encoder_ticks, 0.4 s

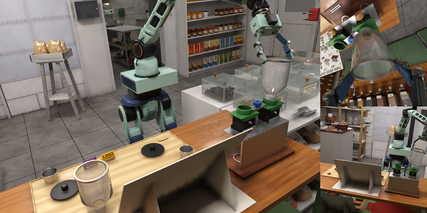R joints -16 33 22 76 -57 59 -107, 689 215 401, 62 -26 -74, 29 95 -9, 105. Torso joints 438. Base. Camera 1256 -618 647, -80 45 -41, 52 85 -8
1861,2427,2303,2912,1402,2715,832,105,438,0,0,2048

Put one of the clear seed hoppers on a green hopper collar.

1891,2408,2309,2949,1418,2666,845,95,438,0,0,2048
